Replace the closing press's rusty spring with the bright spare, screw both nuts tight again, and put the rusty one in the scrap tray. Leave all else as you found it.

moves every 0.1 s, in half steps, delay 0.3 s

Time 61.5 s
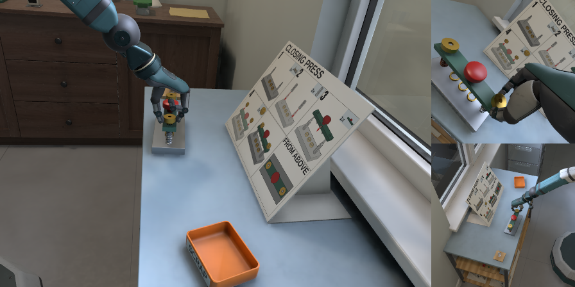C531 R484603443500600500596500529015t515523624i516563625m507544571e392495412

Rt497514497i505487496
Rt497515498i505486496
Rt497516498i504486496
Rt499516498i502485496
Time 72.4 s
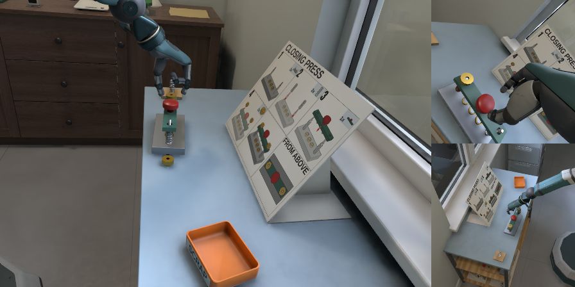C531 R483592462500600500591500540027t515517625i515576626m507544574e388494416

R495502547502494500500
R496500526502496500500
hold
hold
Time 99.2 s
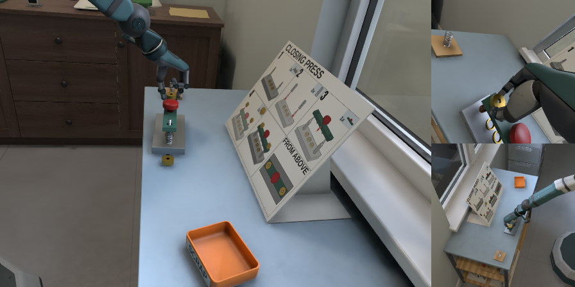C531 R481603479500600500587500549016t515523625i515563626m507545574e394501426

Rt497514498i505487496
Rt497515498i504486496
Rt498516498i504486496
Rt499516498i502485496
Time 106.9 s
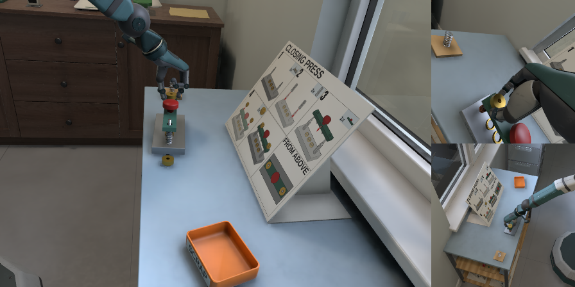C531 R481603479500600500587500549017t515522625i516564625m507545574e394501426

Rt496514497i504487496
Ri505487496
Rt497515498i504486496
Rt498516498i503486496
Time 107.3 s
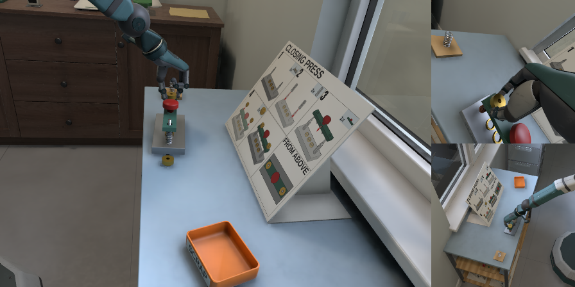C531 R481603479500600500587500549015t513524625i517562626m507545574e394501426

Rt499516499i500486496
Ri499486496
Rt497501500i503499500
Rt495497500i504502500
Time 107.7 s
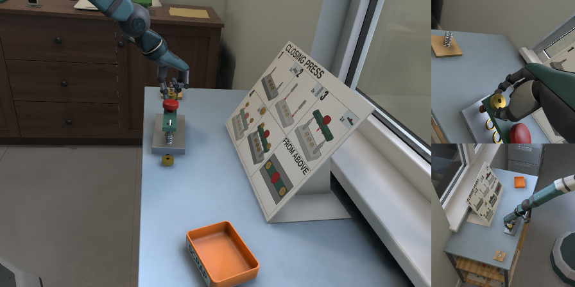C531 R481603479500600500587500549010t505527625i525560626m507545574e394501426

Rt496496500i503504500
Rt500494500i499505500
Rt508493500i492507500
Rt514493500i487507500
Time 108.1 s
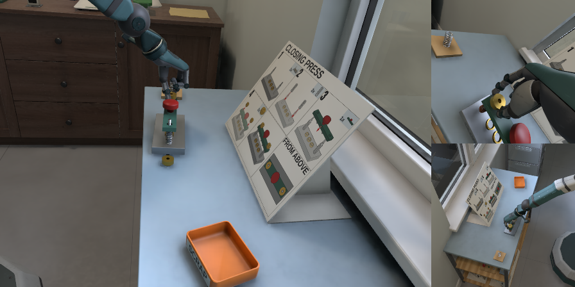C531 R481603479500600500587500549008t500528625i530558626m507545574e394501426

Rt515495500i486505500
Rt510501499i491499499
Rt505508499i497491499
Rt502514498i501486497
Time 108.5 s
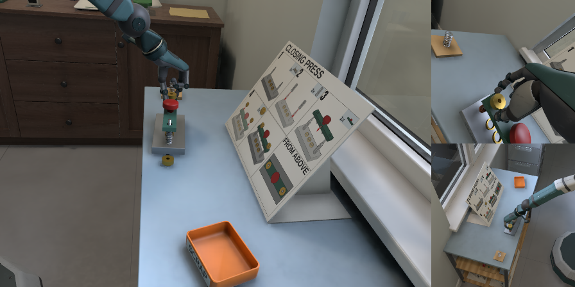C531 R481603479500600500587500549019t505521625i524566626m507545574e394501426

Rt498514498i502486497
hold
Rt498513498i503487497
Rt497513497i504487496
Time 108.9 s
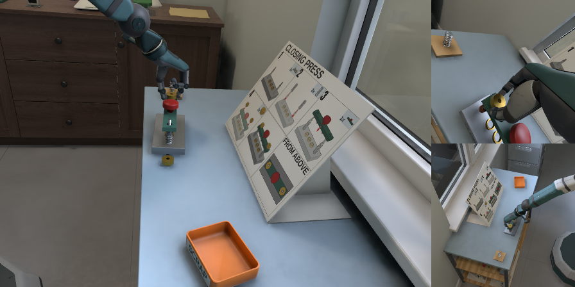C531 R481603479500600500587500549016t515523625i516563626m507545574e394501426

Rt496514498i504487496
Rt497515498i504486496
Rt498516498i503486496
Rt499516498i502485496
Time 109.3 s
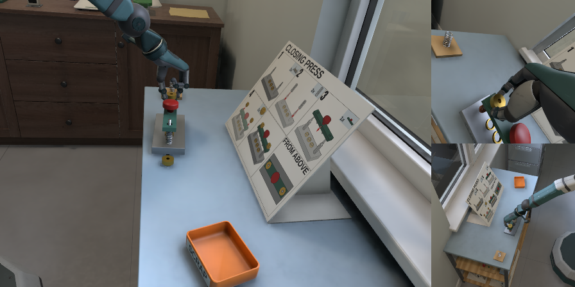C531 R481603479500600500587500549015t512524625i518563626m507545574e394501426

Rt501516498
Rt496502500i503498500
Rt496499500i503501500
Rt495497500i504503500
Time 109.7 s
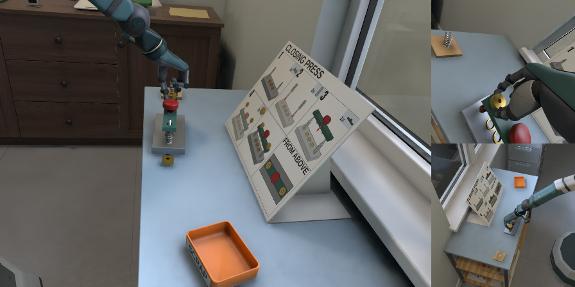C531 R481603479500600500587500549010t504527625i526560626m507545574e394501426

Rt498496500i501504500
Rt505493500i495506500
Rt513492500i489507500
Rt516493500i486506500
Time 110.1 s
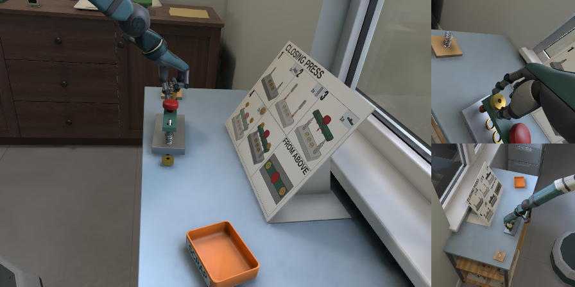C531 R481603479500600500587500549009t499527625i531559626m507545574e394501426

Rt512498500i489501500
Rt506506499i494494499
Rt503513498i499487497
Rt501515498i501486497
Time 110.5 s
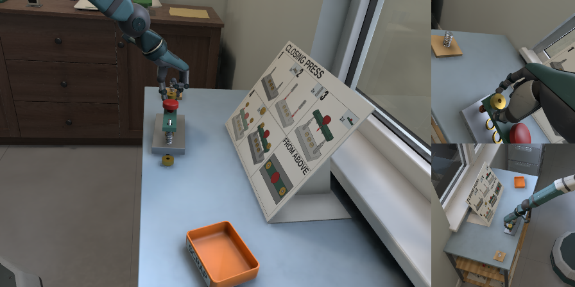C531 R481603479500600500587500549021t509520625i521567626m507545574e394501426

Rt498512498i502487497
Rt497512498i503488497
Rt497513497i504488496
Rt497514498i505487496
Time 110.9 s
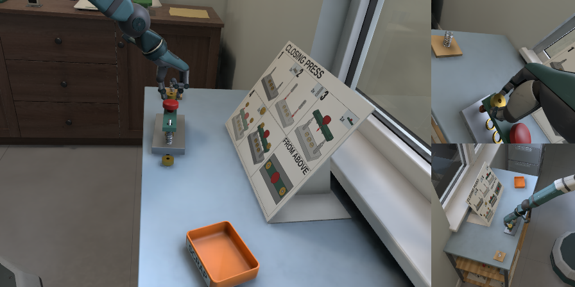C531 R481603479500600500587500549015t515524625i515563626m507545574e394501426

Rt496514498i504487496
Rt497515498i504486496
Rt498516498i502486496
Rt499516498i501485496
